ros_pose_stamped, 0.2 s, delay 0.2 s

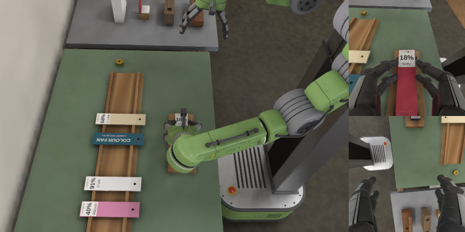R 344 -168 212, 10 9 -99, 99 -5 9, 126, tips 18 -74 147, 18 74 147, -18 74 147, -18 -74 147. L 420 131 60, -2 -71 -70, -100 2 0, 36, tips 18 26 146, 18 -26 146, -18 -28 147, -18 28 147. Base. Camera 476 651 931, -3 -55 -84, -100 2 3
right_pose: {position: {x: 0.3438, y: -0.1678, z: 0.2119}, orientation: {x: 0.722, y: 0.689, z: 0.066, w: 0.001}}
right_gripper: {position: 0.1261}
right_thumb: {thumb_x: 0.0184, thumb_y: -0.0739, thumb_z: 0.1467}
right_index: {index_x: 0.0184, index_y: 0.0736, index_z: 0.1467}
right_middle: {middle_x: -0.0184, middle_y: 0.0737, middle_z: 0.1467}
right_ring: {ring_x: -0.0184, ring_y: -0.0737, ring_z: 0.1467}
left_pose: {position: {x: 0.4200, y: 0.1308, z: 0.0604}, orientation: {x: 0.644, y: -0.660, z: 0.271, w: 0.276}}
left_gripper: {position: 0.0357}
left_thumb: {thumb_x: 0.0184, thumb_y: 0.0258, thumb_z: 0.1465}
left_index: {index_x: 0.0184, index_y: -0.0259, index_z: 0.1464}
left_middle: {middle_x: -0.0184, middle_y: -0.0280, middle_z: 0.1470}
left_ring: {ring_x: -0.0184, ring_y: 0.0279, ring_z: 0.1468}
base: {forward: 0.0000, left: 0.0000, turn_left: 0.000}

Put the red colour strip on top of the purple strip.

right_pose: {position: {x: 0.3438, y: -0.1678, z: 0.2119}, orientation: {x: 0.722, y: 0.689, z: 0.067, w: 0.001}}
right_ring: {ring_x: -0.0184, ring_y: -0.0736, ring_z: 0.1467}
left_pose: {position: {x: 0.4187, y: 0.1306, z: 0.0462}, orientation: {x: 0.644, y: -0.660, z: 0.271, w: 0.276}}
left_gripper: {position: 0.0366}
left_thumb: {thumb_x: 0.0184, thumb_y: 0.0264, thumb_z: 0.1464}
left_index: {index_x: 0.0184, index_y: -0.0264, index_z: 0.1465}
left_middle: {middle_x: -0.0184, middle_y: -0.0180, middle_z: 0.1450}
left_ring: {ring_x: -0.0184, ring_y: 0.0189, ring_z: 0.1448}
base: {forward: 0.0001, left: 0.0000, turn_left: 0.000}
